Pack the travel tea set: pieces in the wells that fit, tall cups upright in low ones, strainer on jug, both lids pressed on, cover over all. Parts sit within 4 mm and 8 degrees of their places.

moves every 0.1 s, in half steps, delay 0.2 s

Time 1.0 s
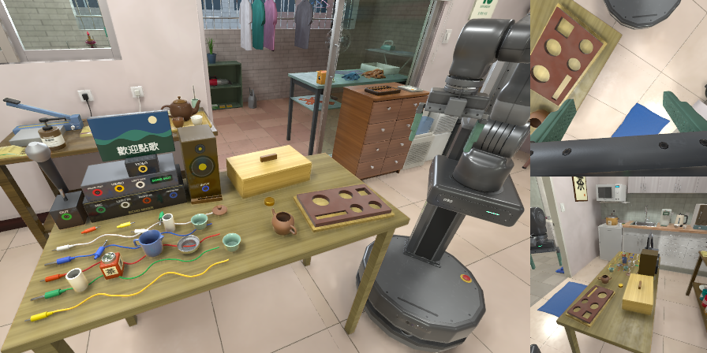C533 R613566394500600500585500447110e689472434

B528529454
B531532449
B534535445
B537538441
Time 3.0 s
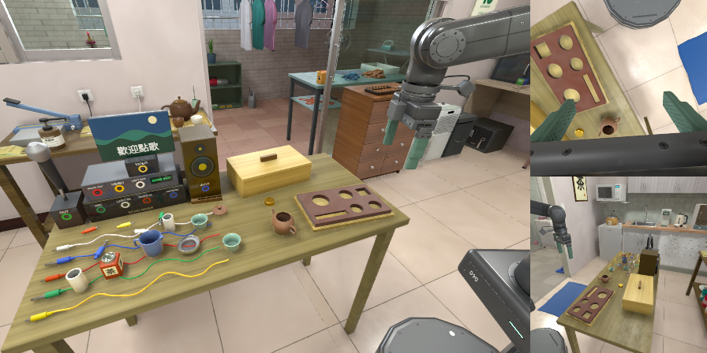C533 R580566380500600500496500400110e653472335

B550549421
B549548423
B548547425
B546545427
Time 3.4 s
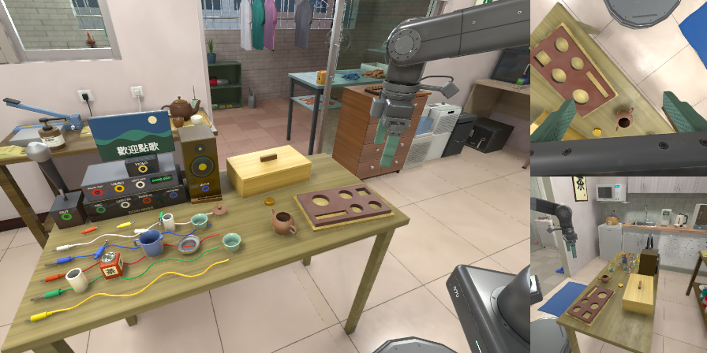C533 R571566382500600500471500404110e631472321

B543543430
B541541433
B539540437
B537538440
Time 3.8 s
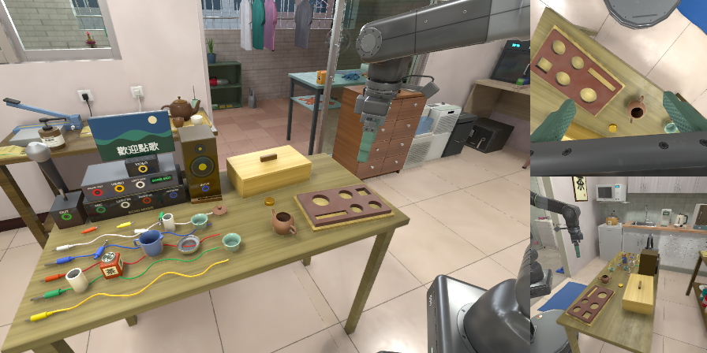C533 R563566386500600500449500414110e603472312

B535535444
B532533448
B529530453
R502498498 B526527458
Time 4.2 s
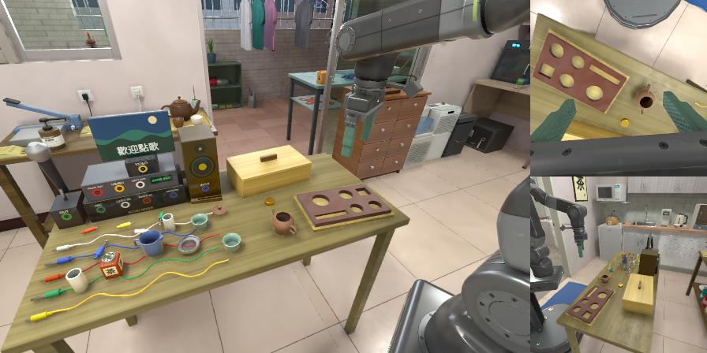C533 R559566390500600500436500423110e589472310

B523524463
B519521467
B516518472
B513515477
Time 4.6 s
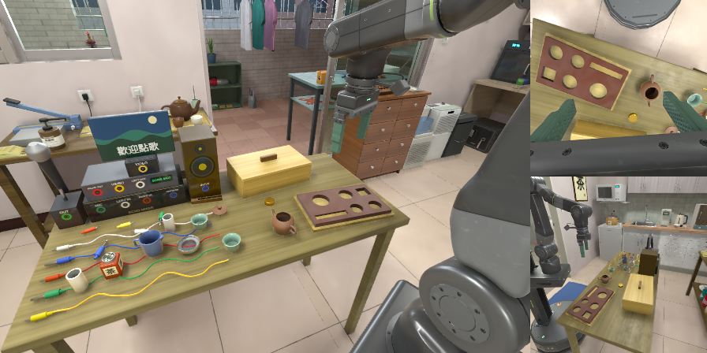C533 R556566394500600500427500432110e575472310

B510511483
B507508488
B504504494
hold
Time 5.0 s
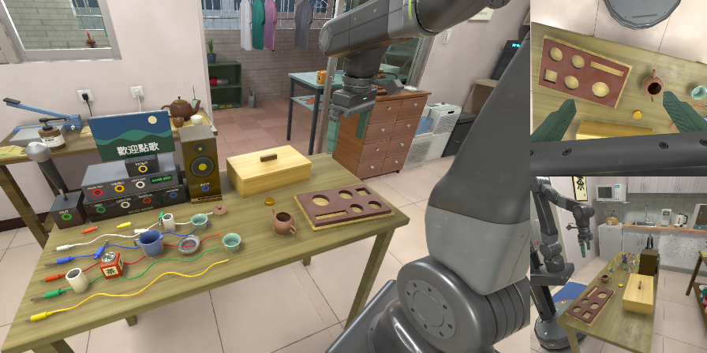C533 R555566395500600500423500437110e567472311

hold
R486512495
R465528491500500500493
R443548484500502500500
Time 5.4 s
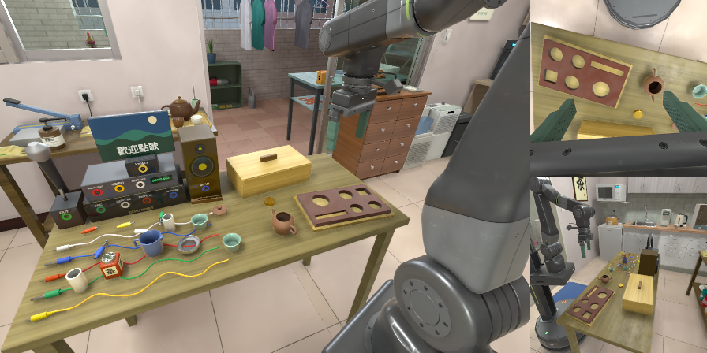C533 R554566396500600500422500437110e566472311

R426562479500502500488
R416570478500502500500
R412572478500502500492
R412572476500502502500
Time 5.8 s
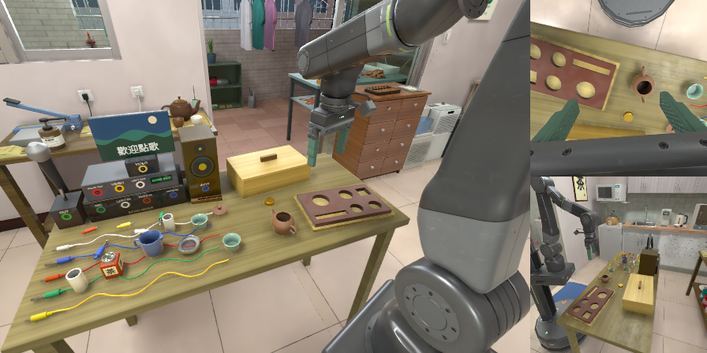C533 R538580392501600500421500438098e561473317

R414572476500502502495
R414572476500502502500
R414572476500504502495
R414572476
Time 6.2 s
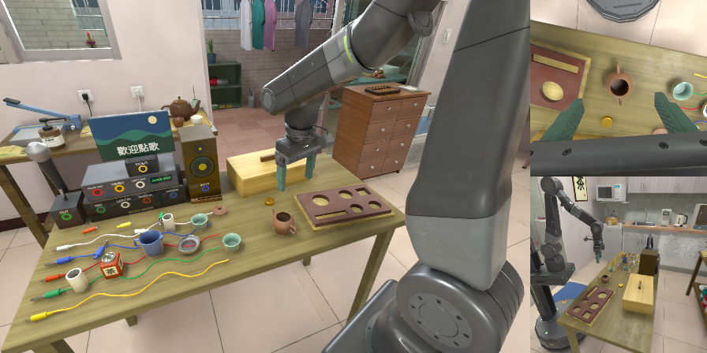C533 R522594387501600500421500439089e553475323

R414572478500502502495
R412572478
R414572478500502500495
R416570478
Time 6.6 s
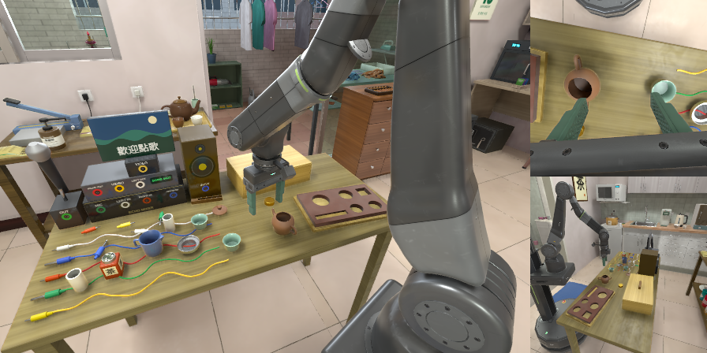C533 R502610382500600500419500441079e537480331

R422566480500502502500
R441550484
R461532489500502502500
R481514493
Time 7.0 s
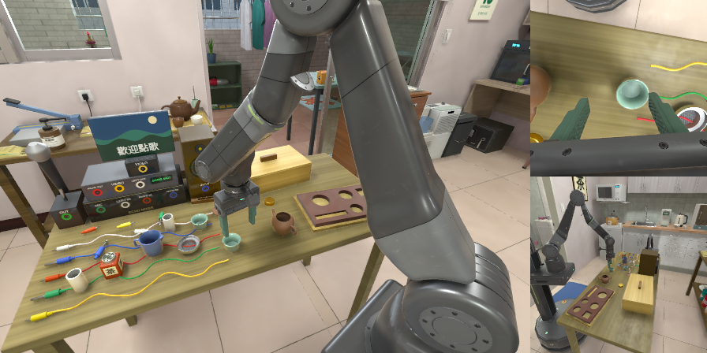C533 R485626377501600500419500442074e519490336

hold
hold
hold
hold
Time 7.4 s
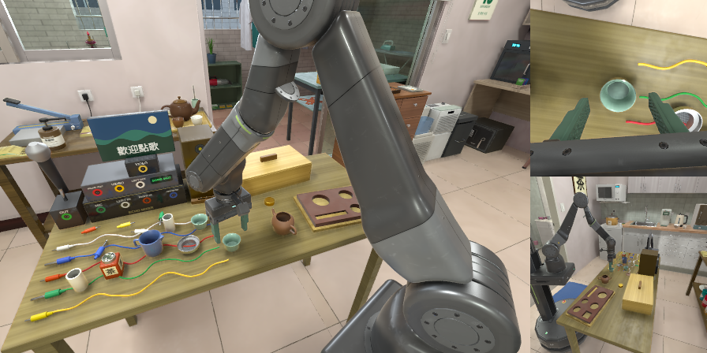C533 R481629376500600500418500443074e514493336

hold
R504498500
hold
R502498500
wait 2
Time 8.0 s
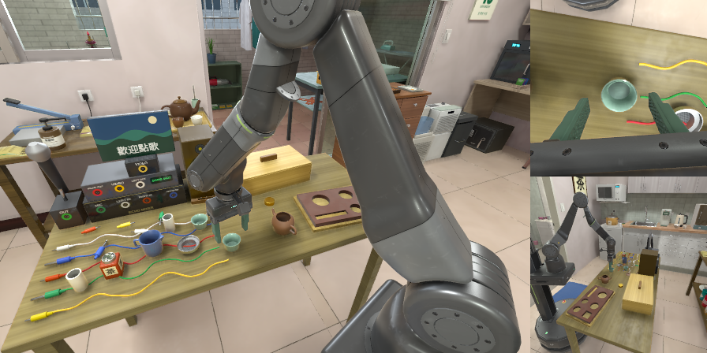C533 R481628377500600500418500443074e514493336

R502516500
R500532500502500500500
R500538500
R500532500
R502518500
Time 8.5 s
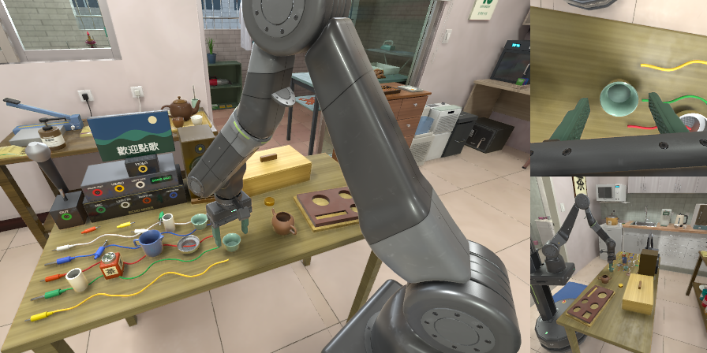C533 R481633377500600500418500443074e512495338

hold
hold
R502498500500500500473
hold
hold
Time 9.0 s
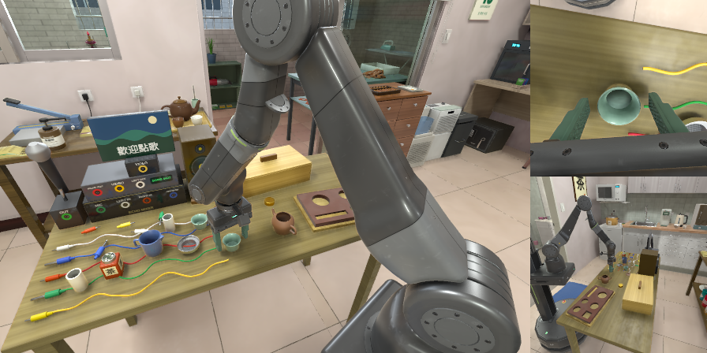C533 R481637377500600500418501443074e509498339

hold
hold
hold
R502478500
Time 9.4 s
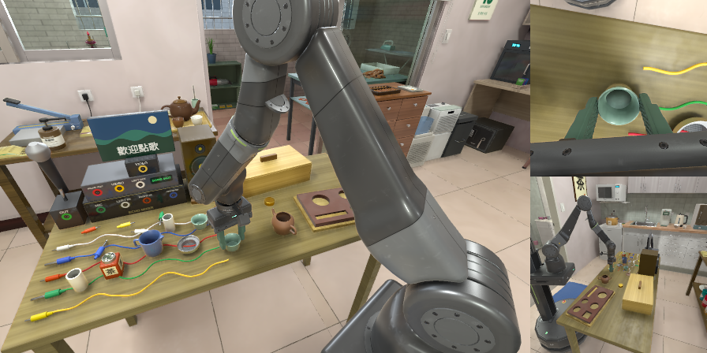C533 R481637377500600500418501443051e509498339

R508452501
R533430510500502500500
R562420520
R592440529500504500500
